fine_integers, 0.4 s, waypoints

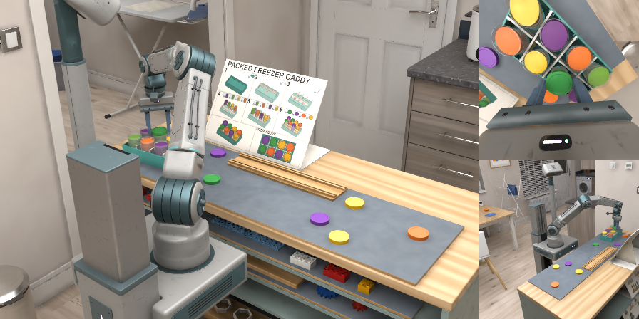R 439 464 100, 0 -1 -100, -76 65 -1, 53. Base. Camera -840 -948 910, 69 57 -44, 63 -78 -2
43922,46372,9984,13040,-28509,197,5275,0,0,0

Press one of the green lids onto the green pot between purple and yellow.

43843,46383,9294,13034,-28544,133,3923,17,-4,2
